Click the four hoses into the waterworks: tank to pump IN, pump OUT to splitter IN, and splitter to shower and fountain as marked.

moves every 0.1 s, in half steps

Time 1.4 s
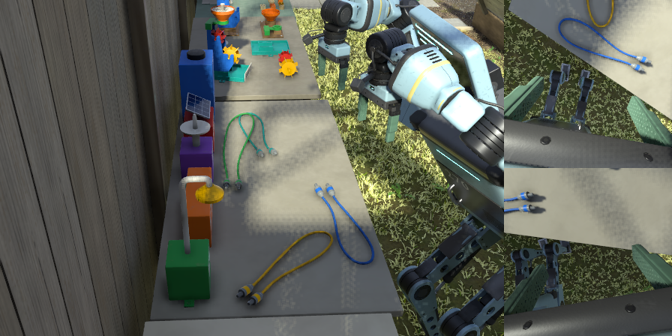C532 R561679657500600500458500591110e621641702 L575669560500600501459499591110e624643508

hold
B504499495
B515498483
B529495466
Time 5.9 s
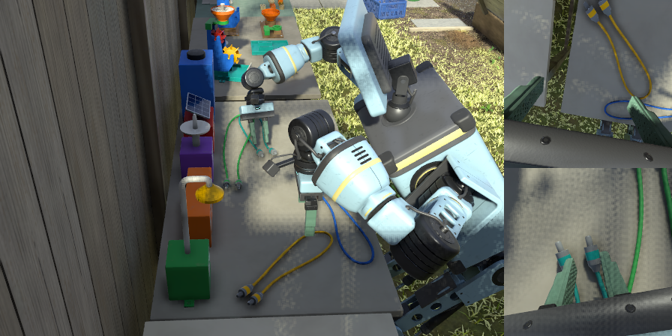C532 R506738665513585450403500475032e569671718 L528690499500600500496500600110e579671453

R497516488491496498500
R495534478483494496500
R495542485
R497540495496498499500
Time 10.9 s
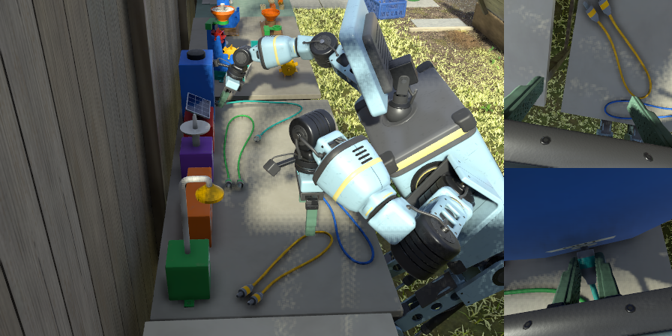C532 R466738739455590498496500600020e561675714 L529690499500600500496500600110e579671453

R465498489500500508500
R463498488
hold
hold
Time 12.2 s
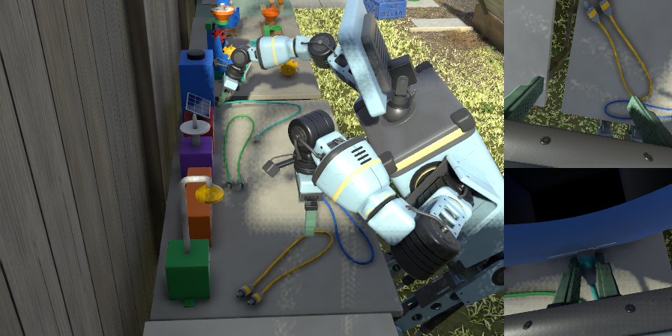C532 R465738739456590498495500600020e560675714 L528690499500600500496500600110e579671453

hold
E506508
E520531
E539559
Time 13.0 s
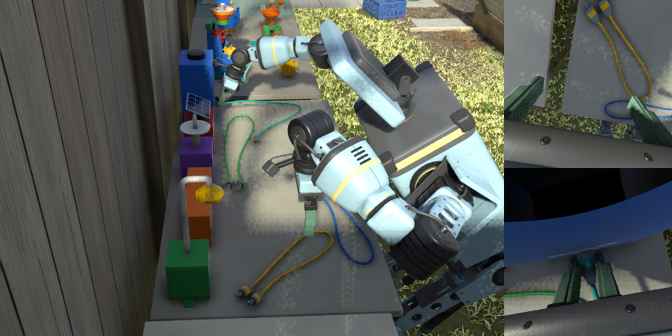C532 R465738739456590498495500600020e560675714 L528690499500600500496500600110e579671453

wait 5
R502498500500500500500
hold
hold
hold
R500500500
hold
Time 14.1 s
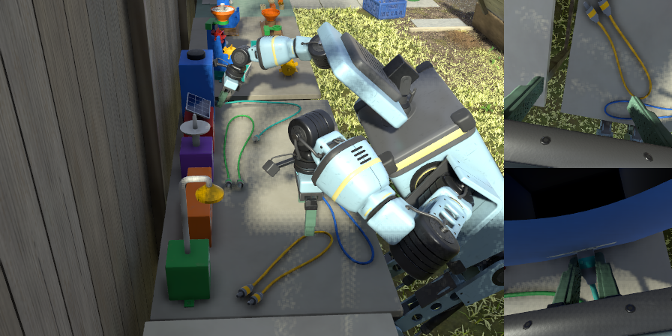C532 R465738739456590498495500600020e560676714 L528690499500600500496500600110e579671453

hold
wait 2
R500500500500500500513
hold
hold
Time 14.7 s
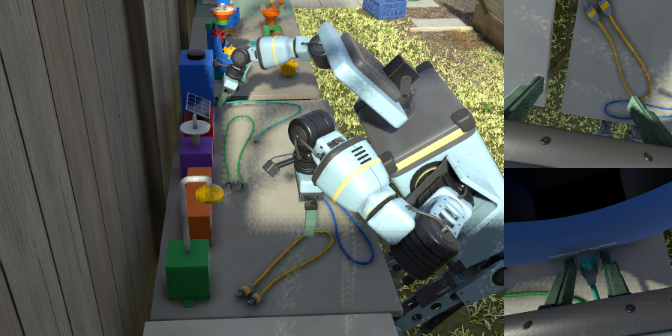C532 R465738738456590498495500600033e560676714 L528690499500600500496500600110e579671453

hold
R510488498
R526466497500500498500
R543450482500488500500
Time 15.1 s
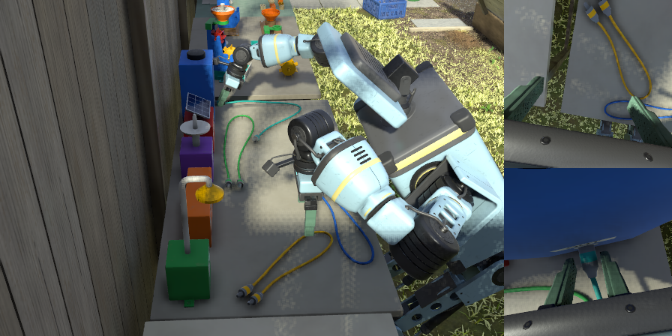C532 R467735738456590498495500600033e563673715 L528690499500600500496500600110e579671453

R554452454500464502500
R557468430498446504500
R555488416498440504500
R554498408496436502500
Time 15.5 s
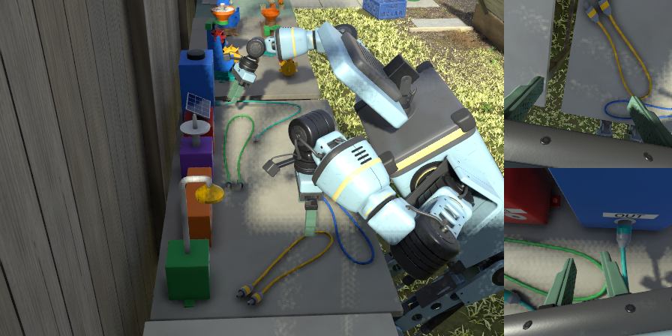C532 R480727725457588482461499592033e579671723 L528690499500600500496500600110e579671453

R554502406496436502500
R556504406496436504500
R558502406496434504500
R557512412494436502500
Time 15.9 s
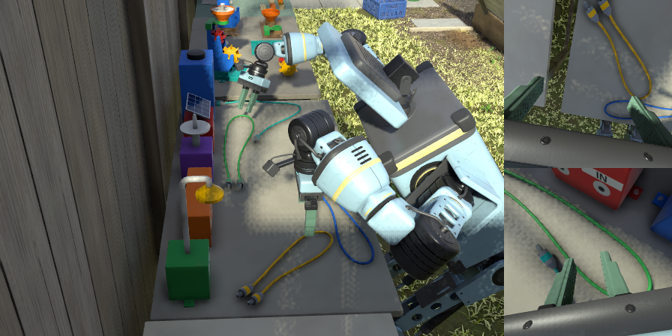C532 R492728704468587462422499563033e586677728 L528690499500600500496500600110e579671453

R553528418494436500500
R542542438496448500500
R523548467496470500500
R510538488498488500500
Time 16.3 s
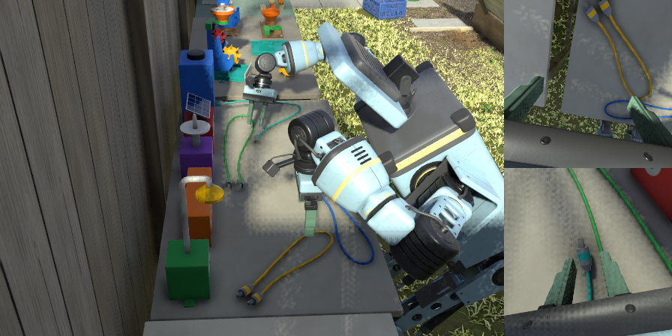C532 R501736691484585450405500531033e586680728 L528690499500600500496500600110e579671453

R502518498500496500500
hold
hold
hold
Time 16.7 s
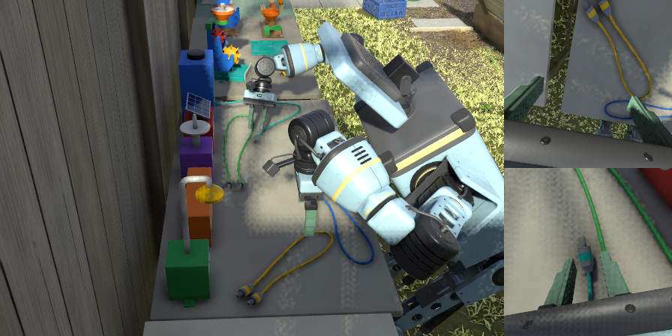C532 R501738691485585450404500529033e585681728 L528690499500600500496500600110e579671453

R500502494494502502500
R502506488488504504500
R505510484482504505500
R503512482482504507500
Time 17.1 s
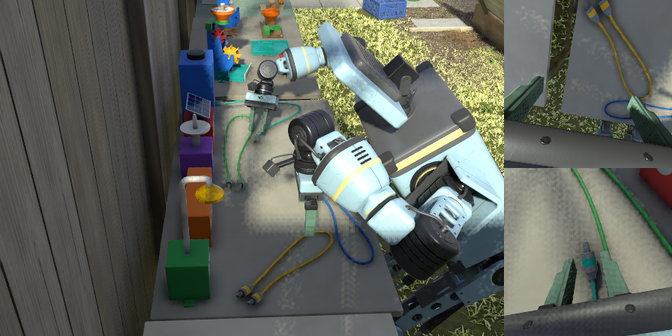C532 R502740688481579442405500531033e587684729 L528690499500600500496500600110e579671453

R502528488488502504500
R502540496
R500538500
R500528500
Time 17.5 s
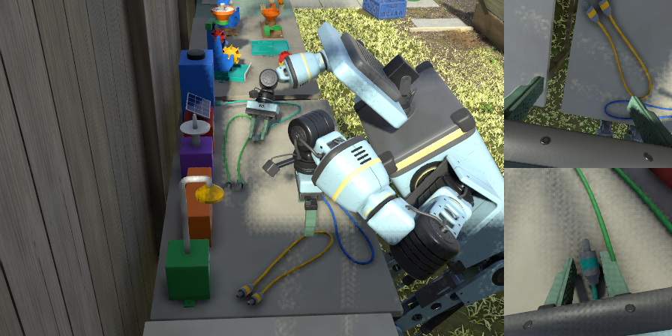C532 R502747687480577439405500532032e587687730 L528690499500600500496500600110e579671453

R500514500
hold
hold
R502508500502500498468
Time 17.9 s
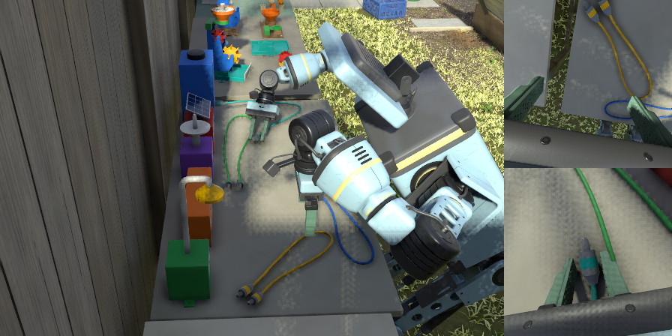C532 R502747687480577439405500532032e587687730 L528690499500600500496500600110e579671453

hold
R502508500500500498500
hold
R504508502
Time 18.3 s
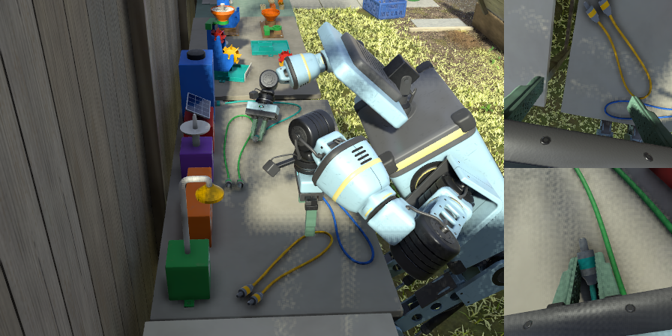C532 R501747687479577440405499532019e587687730 L528690499500600500496500600110e579671453

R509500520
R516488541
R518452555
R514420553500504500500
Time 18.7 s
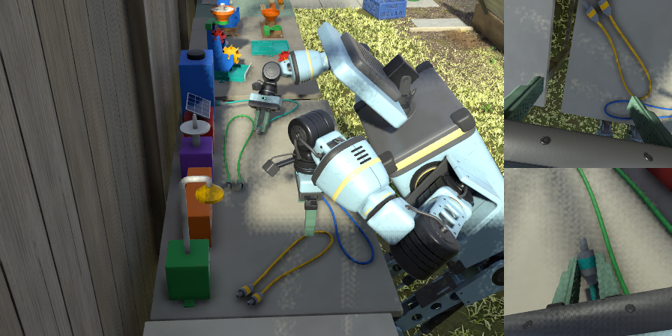C532 R505740696479577440405500532021e592690731 L528690499500600500496500600110e579671453

R493428528504522498500
R468454503508542496500
R456480490510554494500
R457498486510560492500
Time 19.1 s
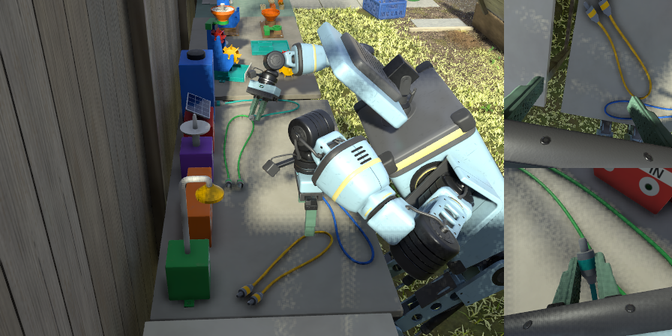C532 R498732697465582454421500561019e594690732 L528690499500600500496500600110e579671453

R459506486508564492500
R460510488508564492500
R462512491506564490500
R462514493504564488500
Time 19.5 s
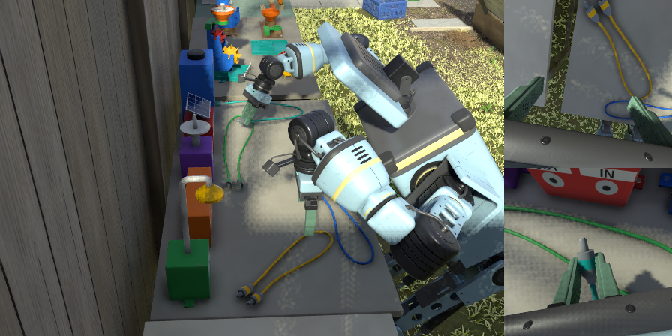C532 R489735695455587479459500591019e589681729 L528690499500600500496500600110e579671453

R464514493504564488500
R464514495502560488500
R462516497500540492500
R462518497500518498500
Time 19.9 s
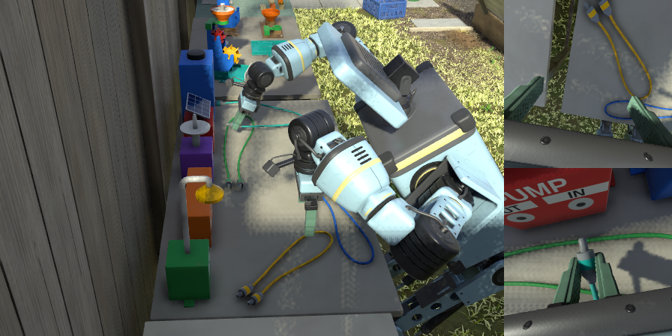C532 R481738693457590497494500600019e576667720 L528690499500600500496500600110e579671453

R476512497500506500500
hold
hold
hold
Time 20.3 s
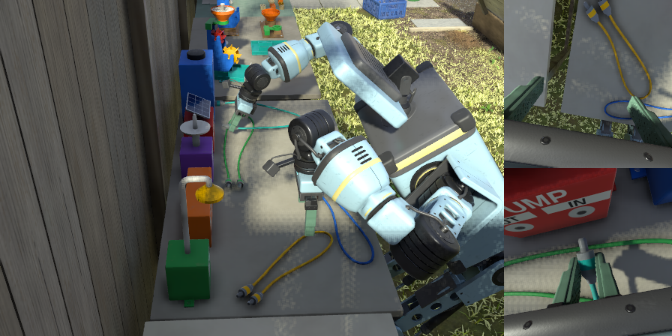C532 R479739693457590498495500600019e572667718 L528690499500600500496500600110e579671453

hold
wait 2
R516500501
R532500501
R548500504
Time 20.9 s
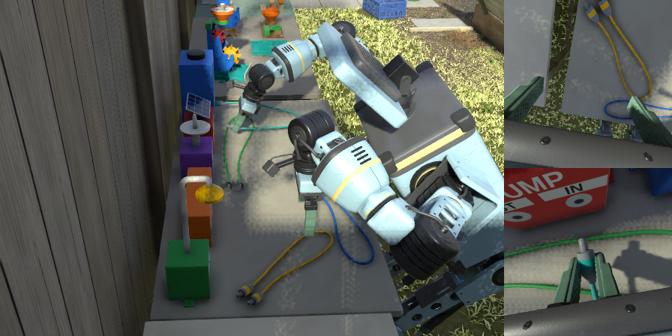C532 R484739694456590498495500600019e575667720 L528690499500600500496500600110e579671453

R560500504
R564500503e559522530
R564502501
R558516502
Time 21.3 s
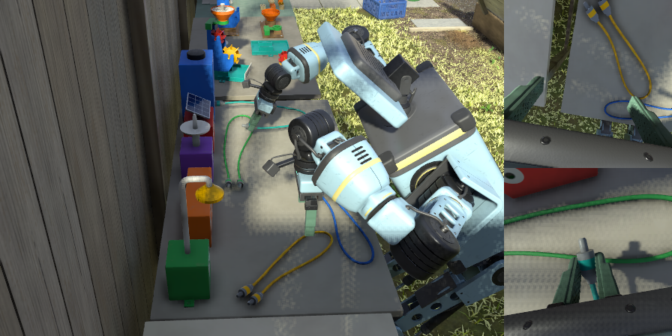C532 R498740694456590498495500600019e588673727 L528690499500600500496500600110e579670453

R546532502
R526536501
R510530500
R504516500
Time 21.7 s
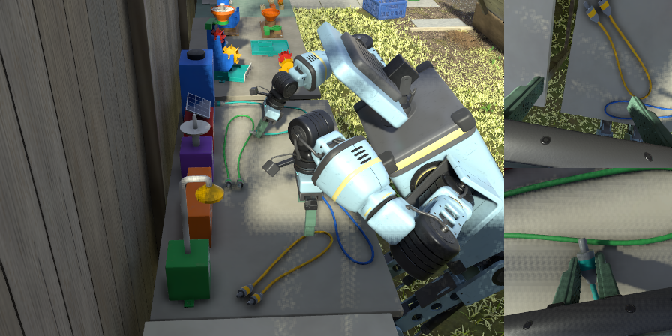C532 R503747694457590498495500600019e594682730 L528690499500600500496500600110e579670453

hold
R500500500
hold
R500500500500500500513
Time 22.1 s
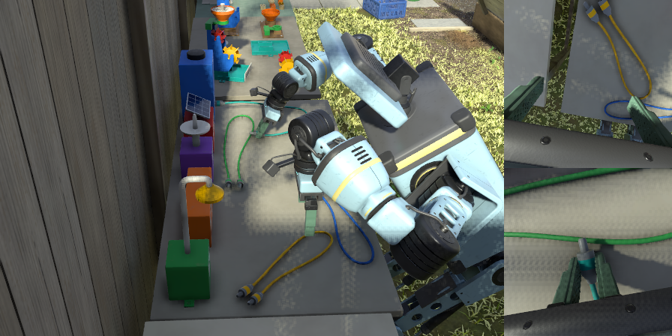C532 R503747694457590498495500600020e594682730 L528690499500600500496500600110e579670453

hold
hold
hold
R500498500500500500497
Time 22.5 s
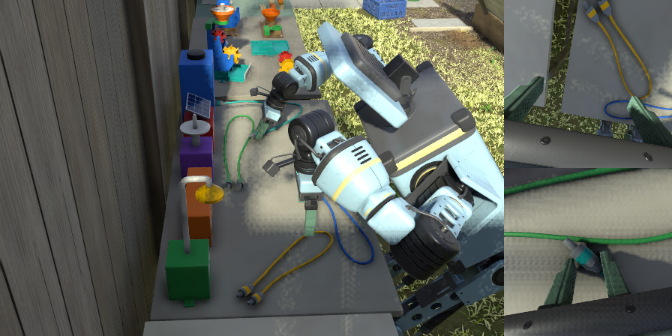C532 R503747694457590498495500600033e594682730 L528690499500600500496500600110e579670453

hold
R500500500
hold
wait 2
R500496500
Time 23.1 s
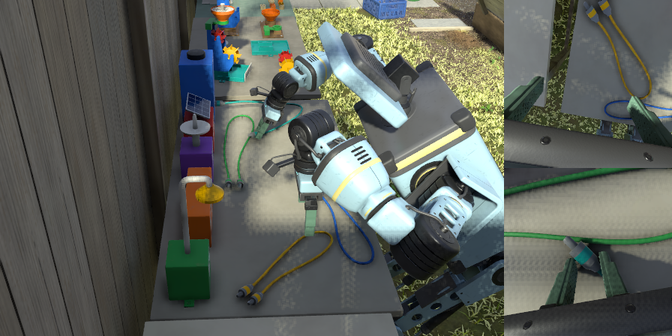C532 R503747694456590498495500600030e594682730 L528690499500600500496500600110e579670453

R500478500500500500503
R498456500
R498450500
R500456500
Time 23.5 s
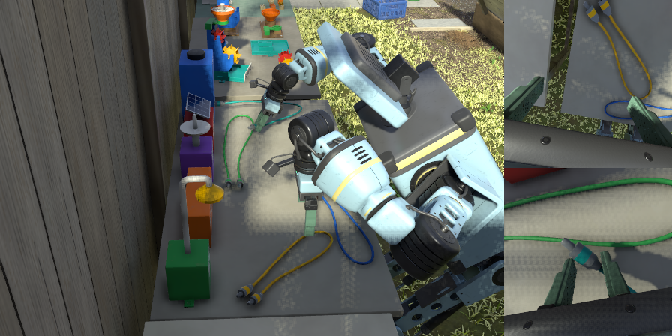C532 R503738695456590498495500600033e595680730 L528690499500600500496500600110e579670453

R500476500
hold
R500500500
hold
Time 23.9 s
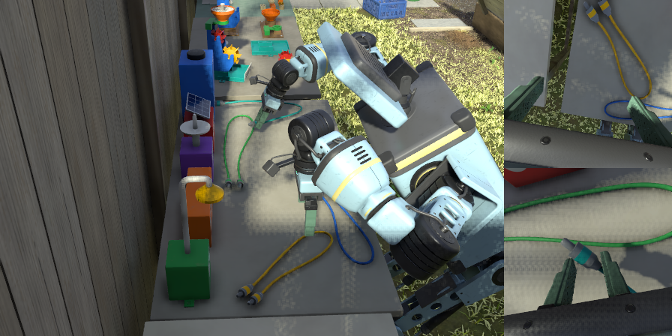C532 R503736694456590498495500600033e595679730 L528690499500600500496500600110e579670453

R504502500
R514510503500502500500
R524518503e524554513
R526522499e522542509
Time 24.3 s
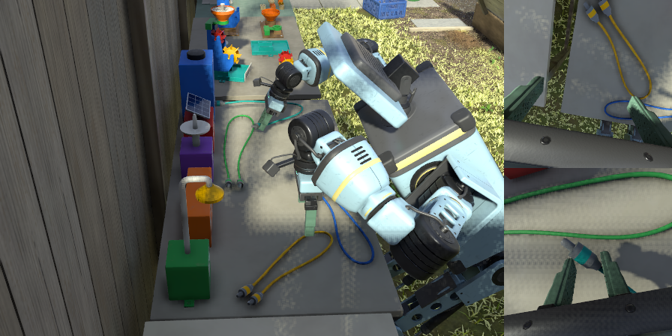C532 R506738695456590498495500600033e598686732 L528690499500600500496500600110e579670453

R522522497e520496503
R522522499e516464497
R524524501e514460495
R522526501
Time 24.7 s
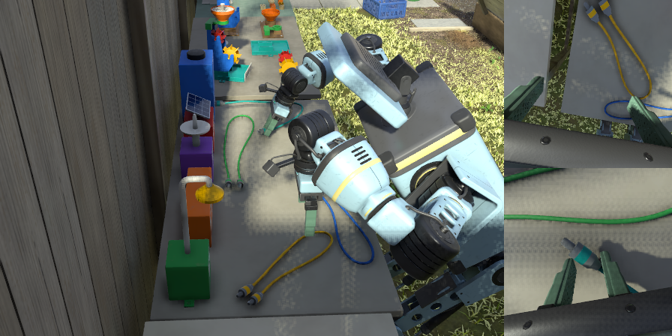C532 R511744695456590498496500600033e602682732 L528690499500600500496500600110e579671453

R516526501500490502500
R504516500498470506500
R496506498498456510500
R494500500495450514500
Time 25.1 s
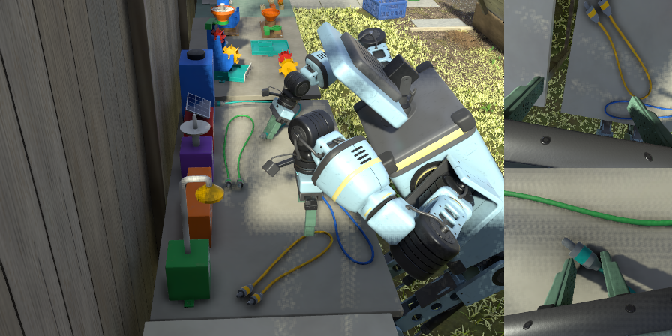C532 R512747694453587486471500596033e605677731 L528690499500600500496500600110e579671453

R492500500495446516500e516512503
R492500498493446514500e512538508
R494502496492446512500e502542508
R494504498492448512500
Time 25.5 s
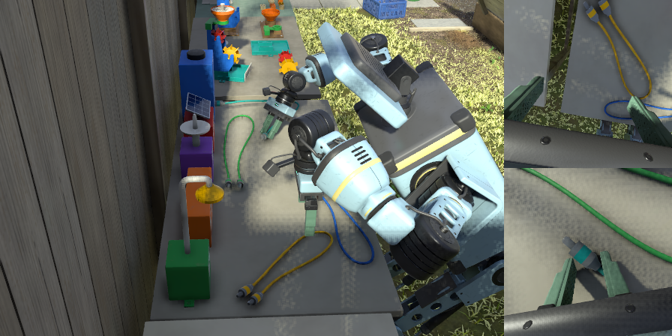C532 R510747694455581462436501577033e607682732 L528690499500600500496500600110e579671453

R494504498494452510500
R496502496494466508500
R498502498496482504500
R500502500500492500500
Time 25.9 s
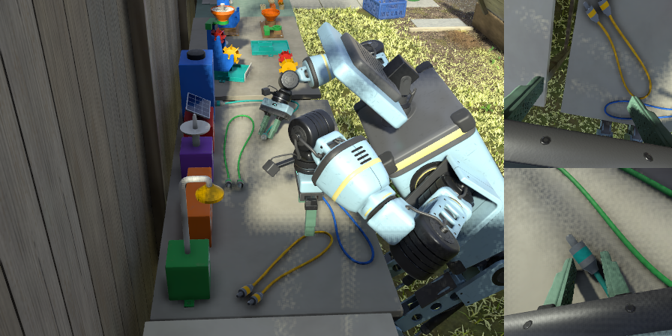C532 R510747694461577449421500561033e605688733 L528690499500600500496500600110e579671453

hold
hold
R498502496500488500500
R498500494500476500500
